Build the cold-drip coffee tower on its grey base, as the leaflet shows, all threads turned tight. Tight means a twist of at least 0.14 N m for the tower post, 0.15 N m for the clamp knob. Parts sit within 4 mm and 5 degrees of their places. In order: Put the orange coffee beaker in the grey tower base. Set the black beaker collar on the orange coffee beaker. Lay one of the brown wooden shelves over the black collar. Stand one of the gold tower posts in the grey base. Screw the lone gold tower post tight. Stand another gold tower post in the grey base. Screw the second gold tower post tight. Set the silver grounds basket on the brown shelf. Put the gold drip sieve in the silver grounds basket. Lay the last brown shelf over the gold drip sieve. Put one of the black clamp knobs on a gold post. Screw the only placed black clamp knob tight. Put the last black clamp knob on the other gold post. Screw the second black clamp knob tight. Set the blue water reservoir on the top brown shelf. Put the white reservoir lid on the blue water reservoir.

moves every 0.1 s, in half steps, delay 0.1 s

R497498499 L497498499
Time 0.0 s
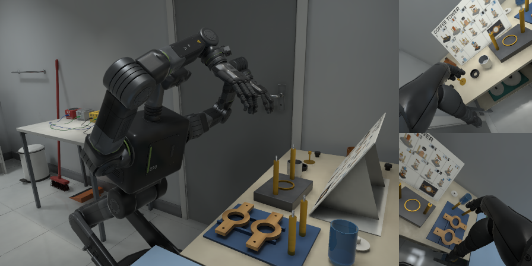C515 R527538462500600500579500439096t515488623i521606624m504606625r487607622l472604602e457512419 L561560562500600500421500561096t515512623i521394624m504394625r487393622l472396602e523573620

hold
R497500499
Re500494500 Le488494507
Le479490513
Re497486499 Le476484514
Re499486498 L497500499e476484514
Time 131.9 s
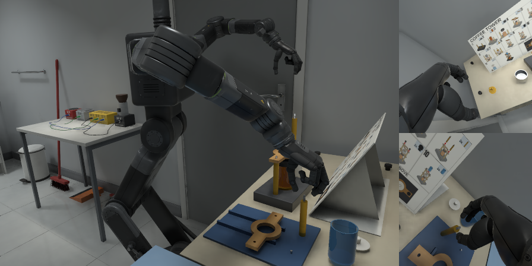C515 R566587420500600500592500461032t515523624i524571626m507570626r490540566l478539560e486499391 L594520568500600500414500550071t515496624i524411626m506410626r490460566l478461559e523464641

R497544502
R497548499
R497546499
R498540501
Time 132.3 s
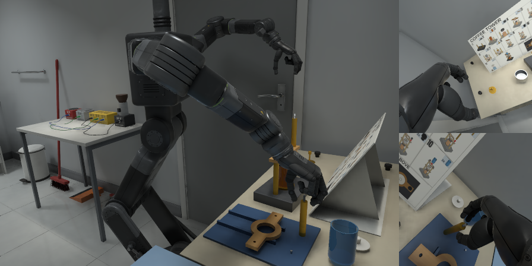C515 R565595420500600500592500462032t515523624i524571626m507570626r490540566l478539560e488503392 L594520568500600500414500550071t515496624i524411626m506410626r490460566l478461559e523464641

R500524500
hold
hold
hold
Rt500505500i500493500m500494500
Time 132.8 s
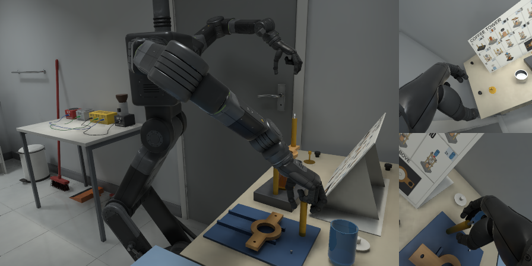C515 R566600420500600500592500462032t515523624i524571626m507570626r490540566l478539560e489506393 L594520568500600500414500550071t515496624i524411626m506410626r490460566l478461559e523464641

hold
Rt500505500i500493499m500494499
Rt500504500i500493499m500494499
Rt500504500i500494500m500495500
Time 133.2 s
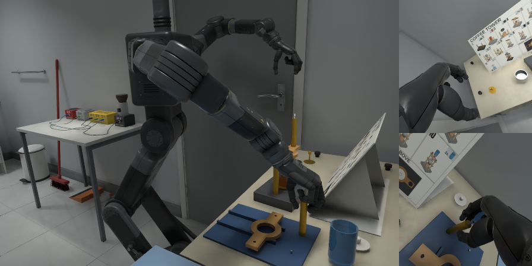C515 R566600420500600500592500462020t515528624i524563625m507563625r490540566l478539560e489506393 L594520568500600500414500550071t515496624i524411626m506410626r490460566l478461559e523464641

Rt500504500m500496500
Rt500504500i500495500m500495500
Rt500499500i500494500m499500500
Rt500503499i499498499m499499499
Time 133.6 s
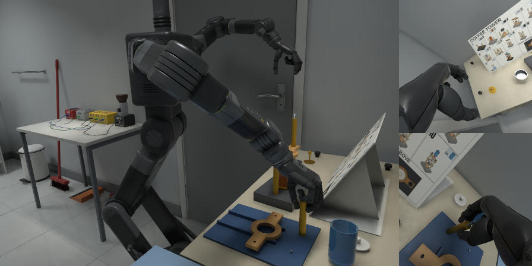C515 R566599420501600500592499462012t515531625i524557626m507559626r490540566l478539560e489506393 L594520568500600500414500550071t515496624i524411626m506410626r490460566l478461559e523464641

Rt501510497i499498498m499497498r500500499l501501499
Rt502513496i499498498m500495498r500500497l501501497
Rt501511497i499496498
Rr500500497l501500497
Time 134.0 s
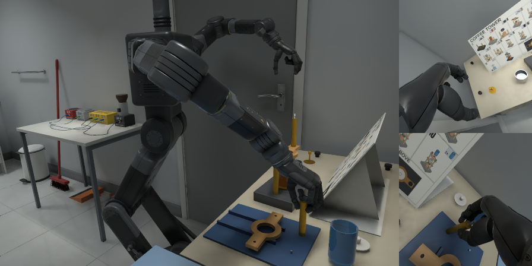C515 R565600420500600500592500462010t515533624i524557625m506559625r490540564l479540558e489506393 L594520568500600500414500550071t515496624i524411626m506410626r490460566l478461559e523464641

Rr500500497
Rl500500498
Rr500500497l500500498
hold
R498494501r500501497l500501498
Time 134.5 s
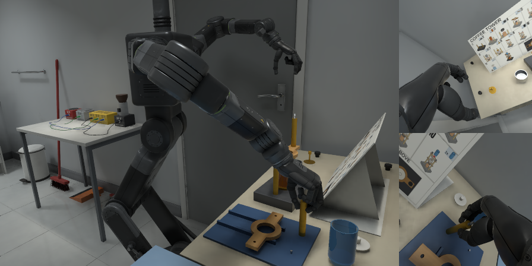C515 R566600420500600500592500462010t515533624i524557625m506559625r490540560l479540554e489506393 L594520568500600500414500550071t515496624i524411626m506410626r490460566l478461559e523464641

R498480501
R498458501
R498430501500494500500r500501498l500501498e479458489
R497408507498486501500e471450487
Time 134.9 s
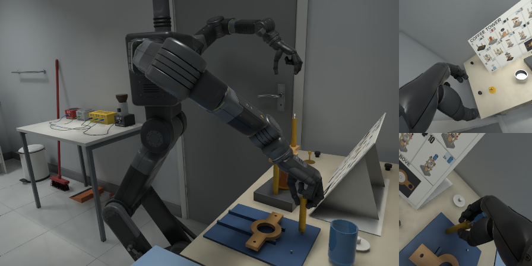C515 R565595420501600500592499462010t515533624i524557625m506559625r490541557l478541552e488504392 L594520568500600500414500550071t515496624i524411626m506410626r490460566l478461559e523464641

R496392516498476501500t500511497m500494497r500501499e456460484
R492386530500468500500t501512497i499494499m500493497r500502500
R490388546500464500500t501513496i499493498m499492497
R488394561500460500500
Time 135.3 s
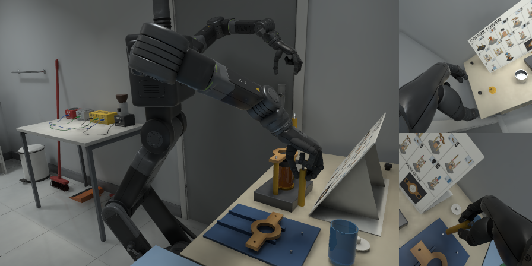C515 R565575424501600499598499478010t515533624i524556625m507559625r490543556l478542551e481497389 L594520568500600500414500550071t515496624i524411626m506410626r490460566l478461559e523464641

R485404576499460503500
R485412588500458500500i498495498
R486424597500460500500e520464509
R486432601500460500500e532462514
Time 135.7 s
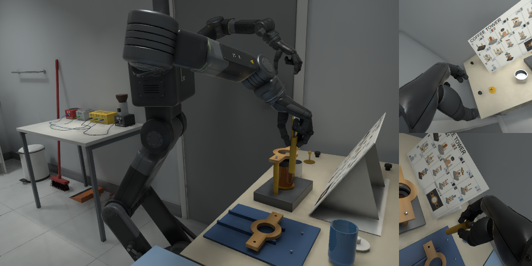C515 R562557439501600499600499504009t515533624i524556625m505559625r490544556l478542551e478491389 L594520568500600500414500550071t515496624i524411626m506410626r490460566l478461559e523464641

R486444609501460502500e542462517
R488460612501462502500e554470521
R492488603500468500500e561480524
R493512586500474500500
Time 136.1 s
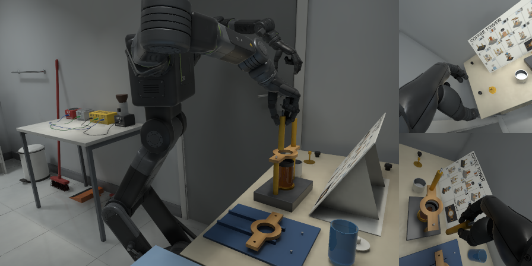C515 R559548459501600499596500529010t515533624i524556625m505559625r490544556l478542551e485484392 L594520568500600500414500550071t515496624i524411626m506410626r490460566l478461559e523464641

R495530550500484500500
R496532521
R498524501
hold
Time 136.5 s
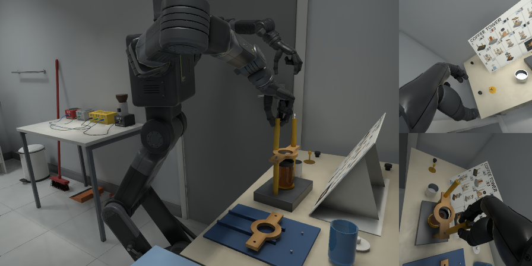C515 R559553468501600499592500539010t515533624i524556625m505559625r490544556l478542551e493484395 L594520569500600500414500550071t515496624i524411626m506410626r490460566l478461559e523464641

hold
hold
Rt500513496i499494498m500492496
R500502500
R503510501
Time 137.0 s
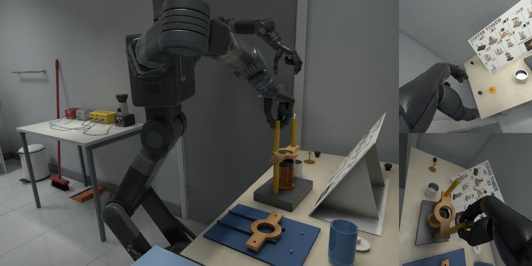C515 R559554468501600499592500538009t515533624i524556625m505559625r490544556l478542551e494485395 L594520569500600500414500550071t515496624i524411626m506410626r490460566l478461559e523464641

R503518501
R500518500
R499516498
R499512498
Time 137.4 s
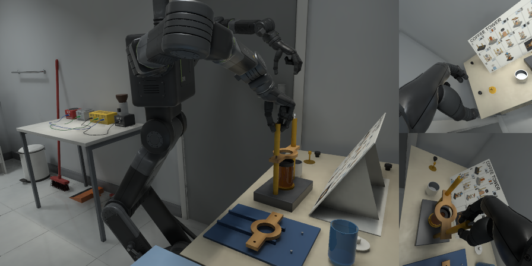C515 R559557468501600499592500538009t515533624i524556625m505558625r490544556l478542551e495487395 L594520569500600500414500550071t515496624i524411626m506410626r490460566l478461559e523464641

R499510498
hold
R500500500
hold
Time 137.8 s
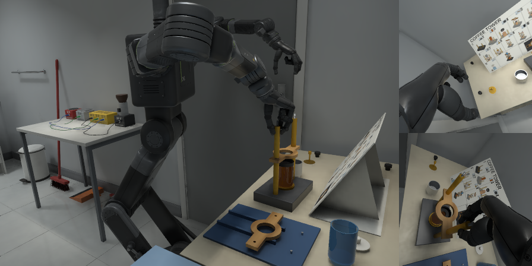C515 R559559468501600499592500538009t515532624i524555625m505558625r490544556l478542551e495488395 L594520569500600500414500550071t515496624i524411626m506410626r490460566l478461559e523464641

hold
R500498500502510499500
R498498501502524499500
R498500501500546500500e526506512
R500500500500566500500
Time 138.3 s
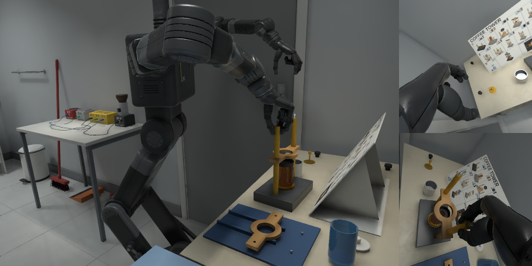C515 R559559468501600500596499529009t514532624i524555625m505558625r490544556l478542551e495489395 L594520568500600500414500550071t515496624i524411626m506410626r490460566l478461559e523464641

R500500500500584500500
R500500500502594499500e575508548
R500500500501600497500
R500498500499604498500e589510571
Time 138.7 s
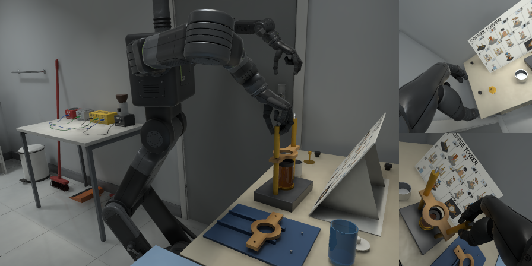C515 R559559468501600500597499475009t513532624i524555625m505558625r490544556l478542551e505490401 L594520569500600500414500550071t515496624i524411626m506410626r490460566l478461559e523464641

R499500498500604500500
R499500498500604500500e575502574
R497498499500604500500e565470578 Le501496502
R497500499500604500500e558444582
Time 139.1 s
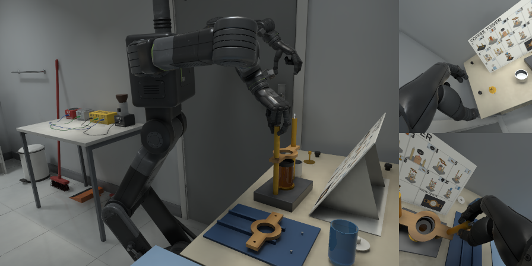C515 R559559468501600500560499420009t513533624i524555625m505559625r490544556l478542551e520493413 L594520569500600500414500550071t515496624i524411626m506410626r490460566l478461559e523465641

R497500499500604500500e545436580
R497498499500598500500e533440571
R497498499500566500500
hold
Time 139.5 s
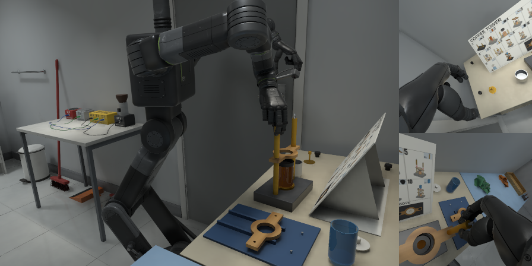C515 R560559467502600499499499400009t513533624i524555625m505559625r490544556l478542551e529482428 L594520569500600500414500550071t515496624i524411626m506410626r490460566l478461559e523465641

hold
hold
hold
hold
Rt502509498i499496499m500493497
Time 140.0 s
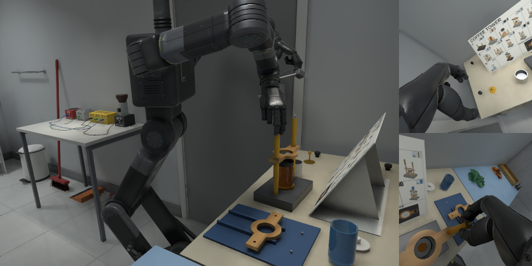C515 R560559467501600499493499400009t513533624i524556625m505560625r490544556l478542551e530481430 L594520569500600500414500550071t515496624i524411626m506410626r490460566l478461559e523465641

R496498500501494502500t501503499i500499499m500497499
R494498501503482501500t500499500i500501500m500501500
R494498501503466501500t500499500i500501500m500501500
R495498499503434501500t499498500i499501500m500501500
R496498498501404502500t499497500i499501500m500502500e469472463
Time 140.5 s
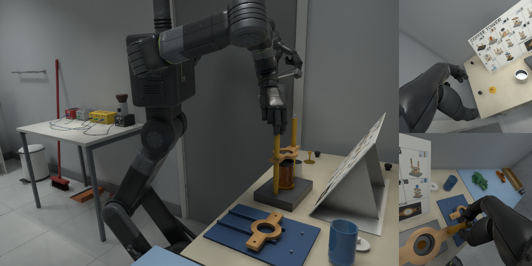C515 R559559468501600500503500400013t514532624i524558626m505562626r490544556l478542551e529480429 L595520569500600500414500550071t515496624i524411626m506410626r490460566l478461559e523465641

R496498498500384500500t500495500i500505499m500505499r500499501l500499501
R497498499500378500500t501497500i500508499r500500503
R496498498500378500500m501502500r500499504l500499504e428486422
R498498497499378498500t501499500i500503500
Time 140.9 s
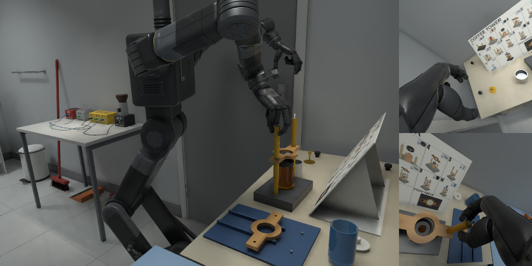C515 R559559468500600500566501425022t513528624i524563625m505566625r490543557l478541551e521476420 L594520569500600500414500550071t515496624i524411626m506410626r490460566l478461559e523464641

R496498498501378497500r500498506l501499506e402518407
R496498498502380499500t501500500
R498498497502388499500r500498503l501499504
R498498497500394500500r500500502e440478470
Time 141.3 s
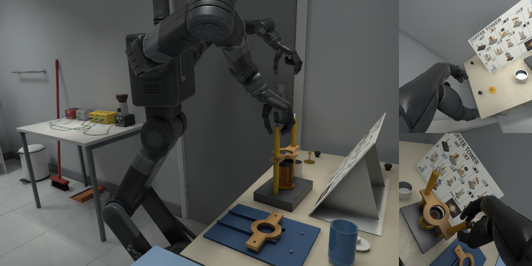C515 R559559468499600500600501494024t514528624i524566625m506566625r490541564l479539558e505477404 L594520569500600500414500550071t515496624i524411626m506410626r490460566l478461559e523464641

R501496497502420499500r500500501
R503494498503458498500
hold
hold
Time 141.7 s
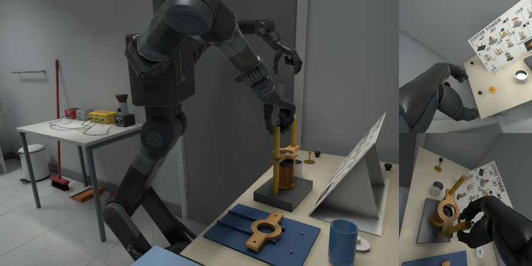C515 R559559468500600500589500546023t515528624i524566625m506566625r490541566l479539560e497473400 L594520569500600500414500550071t515496624i524411626m506410626r490460566l478461559e523464641

hold
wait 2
R497500499
hold
hold
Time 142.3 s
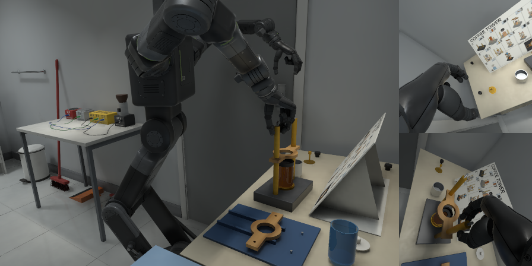C515 R559559468500600501589500546023t515528624i524566625m506566625r490541566l479539560e497473400 L594520569500600500414500550071t515496624i524411626m506410626r490460566l478461559e523464641

R499498498
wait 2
Rt500502500i500498500m500497500
Rt500504500i500497500m500495500e498510497
Ri500497500m500495500
Rt500503500i500497500m500495500e495518491
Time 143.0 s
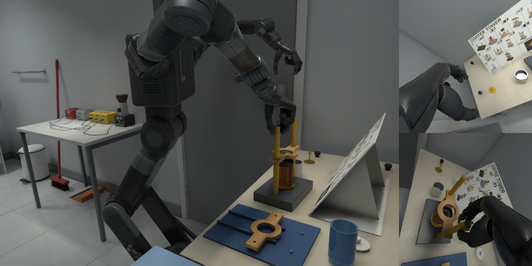C515 R559559467500600501589500546018t515530624i524564625m506562625r490541566l479539560e497474399 L594520569500600500414500550071t515496624i524411626m506410626r490460566l478461559e523464641

R497498499499502498500t500503500i500497500m500495500
R497498499500506500500t500498500i500496500m500495500e494522490
R497498499500524500500m500500499e500532493
R497500499500546500500i500496500
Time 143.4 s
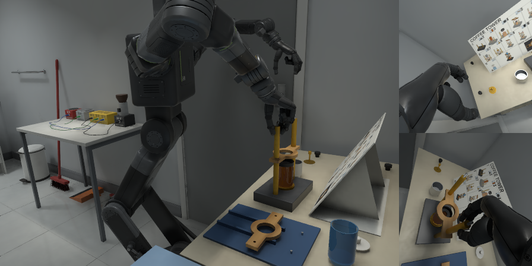C515 R559559467500600501590500544014t515530624i524560625m507559626r490541566l479539560e496477398 L594520569500600500414500550071t515496624i524411626m506410626r490460566l478461559e523464641

R497500499500574500500i500496500
R498498501500596500500t500501500i500501500m500498500e561516531
R498498501500608500500t501506499i499499499m500496499r500500499l500500499
R498498501500610500500t501511498i498496499m499494498r500500497l500500497e591502567
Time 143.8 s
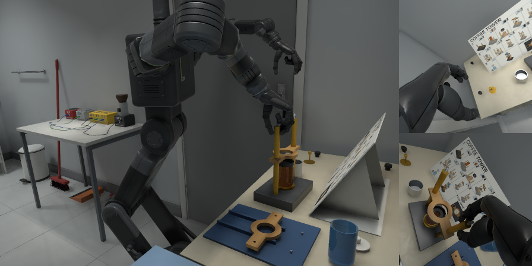C515 R559559467500600501600500495015t515530624i524559625m507560626r490541566l479539560e501483399 L594520569500600500414500550071t515496624i524411626m506410626r490460566l478461559e523465641

R497498499500610500500t501512497i499495498m499493497l501500497
R497498499498610501500t501510497i499495498r500500497e587500579
R497498499498612501500t501511497i499494498m500492497r500500497l501501497e579500581
R497498499498610501500
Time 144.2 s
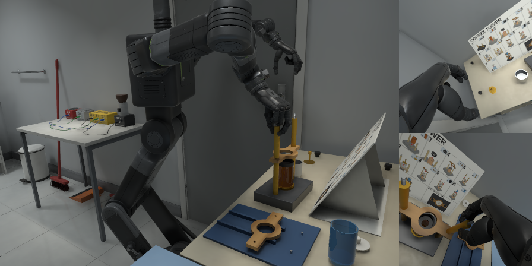C515 R559559467500600501572501430011t515533624i524558625m506559625r491541562l479539556e517484412 L594520569500600500414500550071t515496624i524411626m506410626r490460566l478461559e523465641

R497498499500612500500r499500497l500500498e554504570
R497498499501604502500r499500497l500500498e541484564
R497498499500572500500
hold
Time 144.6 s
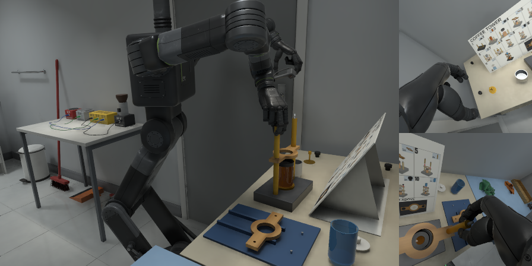C515 R559559467500600500510500401010t515533624i524558625m506559626r490540558l479540553e527483425 L595520569500600500414500550071t515496624i524411626m506410626r490460566l478461559e523464641

Rr500501498l500501499
hold
hold
R497498499501498502500t500505498i499497499m500496498
R497498499501494502500t499500500i500500501m500500501r500499501
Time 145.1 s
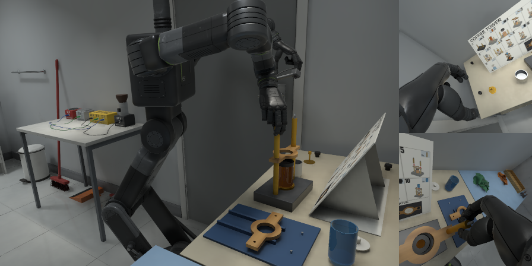C515 R559559467501600500503500400010t515533624i524558625m506559626r490541557l478541552e528482428 L594520569500600500414500550071t515496624i524411626m506410626r490460566l478461559e523465641

R497498499500482500500t500499500i500501500m500501500
R497500499500464500500t500498500i500501500m500502500
R497500499500432500500t500498500i500502499m500502499e478480471
R499498498500402500500t500497500i500502500m500503500
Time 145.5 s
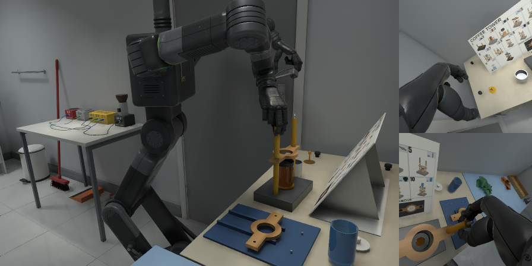C515 R559559467500600500514500401014t515532624i524560626m506561626r490540557l478541552e528482427 L594520569500600500414500550071t515496624i524411626m506410626r490460566l478461559e523465641

R498496497501382497500t500497500i500506499m500506499r500500503l500498502e444472438
R496498498502378499500i500505500m500504499l500499505
R496498498500378500500i500503500r500499503e418484416
R496498498500376500500r500501504l501499503
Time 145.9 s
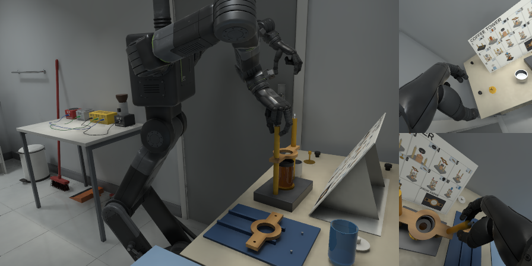C515 R559559467500600500575501433023t515528624i524565625m506566625r490540560l478539554e519477416 L594520569500600500414500550071t515496624i524411626m506410626r490460566l478461559e523464641

R496498498501376497500r500500504l501499502e402492426
R496498498502378499500r500501503l500500502
R499498498502390499500m500499500r500500502l500500501
R499496498502406499500r500500502l500500501e462464490
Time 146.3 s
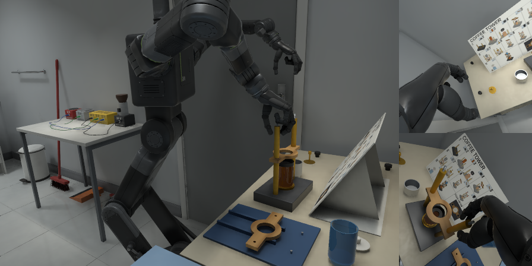C515 R558560467499600499600501508023t515528624i524566625m506567625r490540564l479538558e502476402 L594520569500600500414500550071t515496624i524411626m506410626r490460566l478461559e523465641

R499498498502418499500
R502496499502436499500e507436531
R505496497502450499500e509464523
R503496498502460499500e499506498
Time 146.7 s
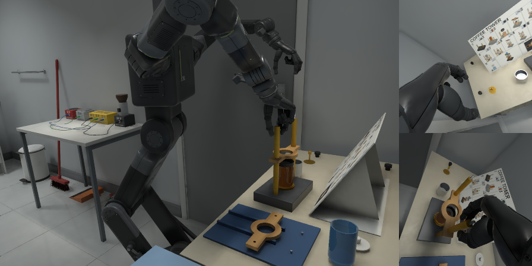C515 R558560467499600500580501560023t515528624i524566625m506566625r490540566l478538559e498466403 L594520568500600500414500550071t515496624i524411626m506410626r490460566l478461559e523464641

R501498497499460498500
R497500499500460500500e486574462
R496498498500460500500
R499498498500446500500e492596467
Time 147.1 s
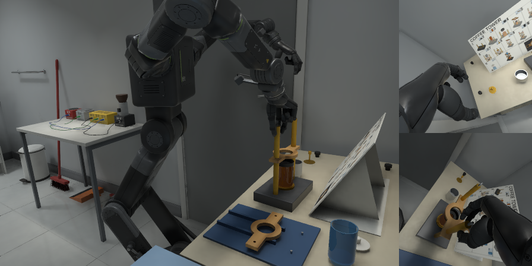C515 R559559468500600500562500579023t515528624i524566625m506566625r490540566l478538559e498472401 L594520569500600500414500550071t515496624i524411626m506410626r490460566l478461559e523465641

R499498498500426500500e507606480
R497500499502418499500
R497498499502444499500
R498498501502474499500
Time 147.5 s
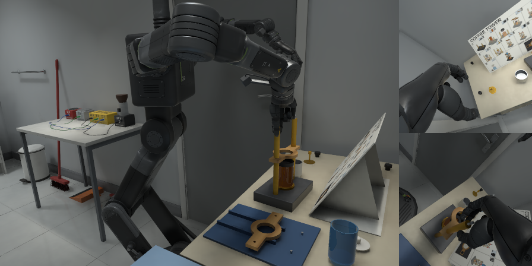C515 R559559467500600500524500597023t515528624i524566625m506566625r490540566l478538559e498489397 L594520568500600500414500550071t515496624i524411626m506410626r490460566l478461559e523464641

hold
hold
Rt500499500
Rt500504500i500496500m500496500
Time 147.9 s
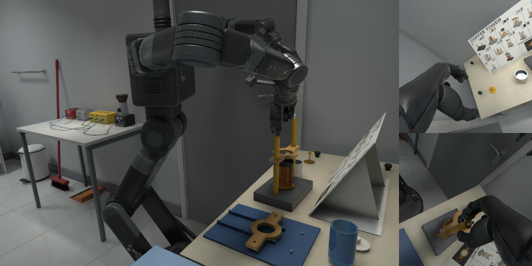C515 R559559467500600501513499599023t515528624i524566625m506566625r490540566l478538559e500491397 L594520569500600500414500550071t515496624i524411626m506410626r490460566l478461559e523464641

hold
Ri500495500m500496500
R500498500500502500500t500503500i500495500m500496500
Rt500498500i500495500m500496500
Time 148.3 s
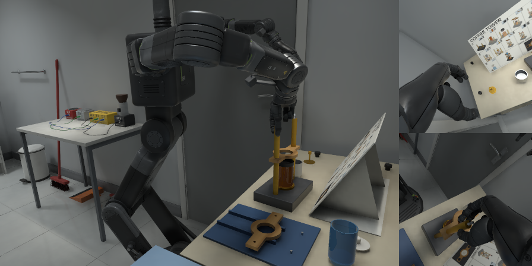C515 R559559467500600501513499599016t515531624i524562625m506562625r490540566l478538559e500491397 L594520569500600500414500550071t515496624i524411626m506410626r490460566l478461559e523464641

R497498499500506500500i500495500m500496500
R497498499500524500500t500501500i499500500m499500500
R497498499500544500500t501507499i499498499m500499499r500500499l500501500
R499498498500558500500t501511497i499496498m500496498r500500497l501501498e477466493
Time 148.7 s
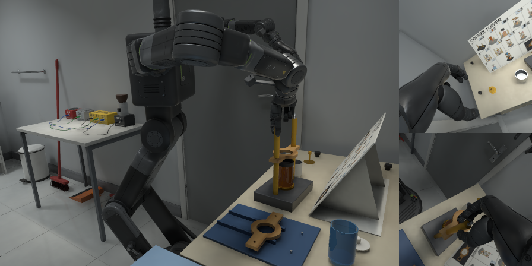C515 R559559467500600501519500598014t515530624i524558626m506559625r490540566l478538559e499491397 L594520569500600500414500550071t515496624i524411626m506410626r490460566l478461559e523464641

R499498498499560498500t501513497i499494498m500495498e484450500
R497498499499560498500m500494498r500500497l501501497
R497498499500560500500i499493498r500500497e491460505
R497498499501560502500r500500497l500500498e489488497
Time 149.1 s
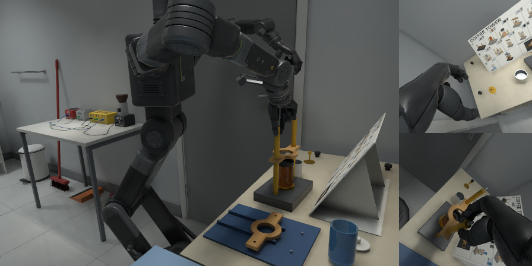C515 R559559467500600500554500584011t515533624i524558625m506559625r490540563l479540557e495483396 L594520568500600500414500550071t515496624i524411626m506410626r490460566l478461559e523465641

R497500499501562502500t502511497m499493497r500500497l500500498e490522492
R497500499500562500500t503510497i498495498m499494497r500500497l500500498e493546488
R497498499500568500500t503511497i498494498m499493497l500501498e497560488
R497498499500582500500t504511497r500501498l500501498
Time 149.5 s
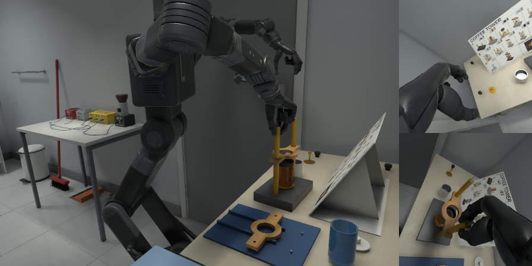C515 R559559467499600500582500557010t514533624i524557625m506559625r490540559l479540554e493484395 L594520569500600500414500550071t515496624i524411626m506410626r490460566l478461559e523465641

R499498498500596500500l500501498
R500498500499608498500r500501498
R500498500499616498500
R498498501500620500500e601512568 Le500502500
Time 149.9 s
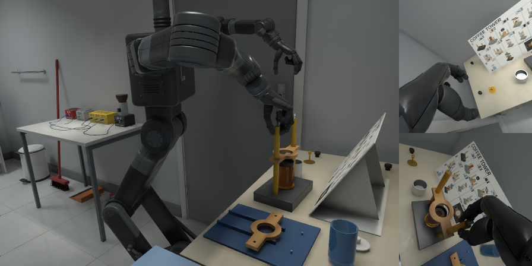C515 R559559467500600501600500502010t515533624i524558626m506559625r490541557l478541552e500492397 L594520568500600500414500550071t515496624i524411626m506410626r490460566l478461559e523464641

R497498499498620501500r499502499
R497498499499620503500e596502587
R498498501499620503500e586470593
R497498499499622503500e575436598
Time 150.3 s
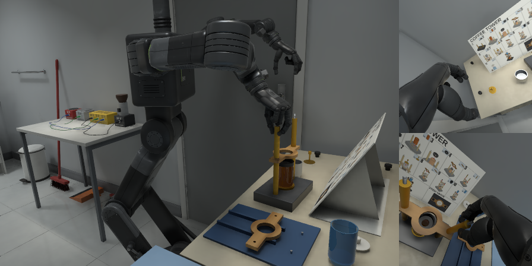C515 R559559467501600501573501432010t515533624i524558626m506558625r490543556l478541551e517495410 L594520569500600500414500550071t515496624i524411626m506410626r490460566l478461559e523464641

R496498500497616502500e560420597
R496496500497582502500e536442567
R497496499499540503500
hold
